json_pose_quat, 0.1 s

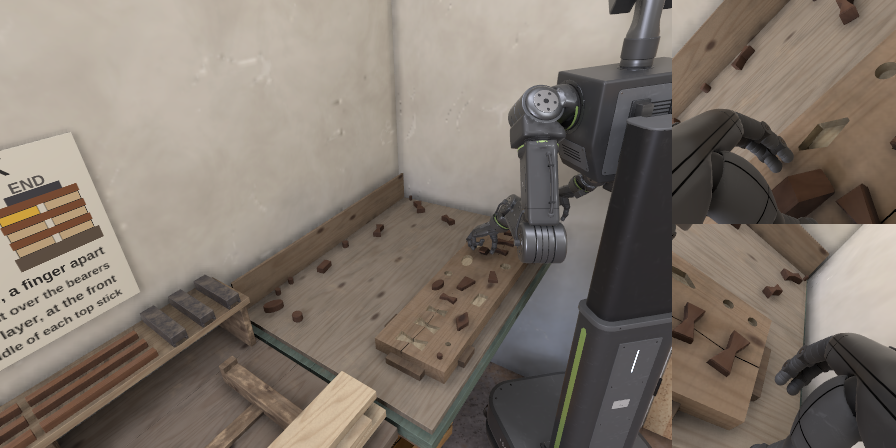R 268 -9 155, 4 2 -100, 86 50 5, 50, tips 13 8 104, 20 70 105, 5 71 106, -9 34 56, -18 33 50. L 246 232 78, 0 -1 -100, -72 -69 0, 47, tips 12 -9 104, 20 -69 105, 6 -69 105, -8 -34 55, -18 -33 50. Base. Camera -843 743 837, 88 -3 -47, -10 -99 -11
{"right": {"position": [0.268, -0.009, 0.155], "rotation": [0.013, 0.499, 0.866, 0.019], "gripper": 0.050, "thumb": [0.013, 0.008, 0.104], "index": [0.020, 0.070, 0.105], "middle": [0.005, 0.071, 0.106], "ring": [-0.009, 0.034, 0.056], "little": [-0.018, 0.033, 0.050]}, "left": {"position": [0.246, 0.232, 0.078], "rotation": [0.003, 0.919, -0.394, 0.001], "gripper": 0.047, "thumb": [0.012, -0.009, 0.104], "index": [0.020, -0.069, 0.105], "middle": [0.006, -0.069, 0.105], "ring": [-0.008, -0.034, 0.055], "little": [-0.018, -0.033, 0.050]}, "base": [0.000, 0.000, 0.000]}

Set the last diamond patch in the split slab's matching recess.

{"right": {"thumb": [0.013, 0.008, 0.105], "index": [0.020, 0.071, 0.105]}, "left": {"position": [0.254, 0.237, 0.081], "rotation": [0.000, 0.922, -0.386, -0.002], "gripper": 0.046, "thumb": [0.013, -0.010, 0.104], "ring": [-0.009, -0.034, 0.055]}}
